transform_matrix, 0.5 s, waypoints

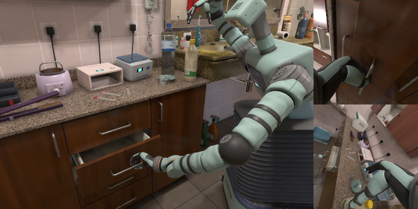R 457 -128 646, 0 0 -100, 100 0 0, 81, tips 13 -10 103, 18 89 104, 3 90 105. L 729 213 58, 72 -2 -69, -60 48 -64, 2, tips 13 -32 104, 17 -44 106, 3 -50 105. Camera 560 899 673, 9 -91 -41, -100 -10 -1
right matrix: -0.001 1.000 -0.002 0.457 1.000 0.001 0.000 -0.128 0.000 -0.002 -1.000 0.646; gripper: 0.081; thumb: 0.013 -0.010 0.103; index: 0.018 0.089 0.104; middle: 0.003 0.090 0.105
left matrix: -0.346 -0.602 0.719 0.729 -0.879 0.476 -0.025 0.213 -0.327 -0.641 -0.694 0.058; gripper: 0.002; thumb: 0.013 -0.032 0.104; index: 0.017 -0.044 0.106; middle: 0.003 -0.050 0.105

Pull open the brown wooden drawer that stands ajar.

right matrix: -0.001 1.000 -0.001 0.457 1.000 0.001 -0.001 -0.127 -0.001 -0.001 -1.000 0.646
left matrix: -0.347 -0.602 0.719 0.665 -0.879 0.476 -0.026 0.289 -0.326 -0.642 -0.694 0.057; gripper: 0.000; thumb: 0.016 -0.059 0.091; index: 0.016 -0.023 0.096; middle: 0.004 -0.042 0.101
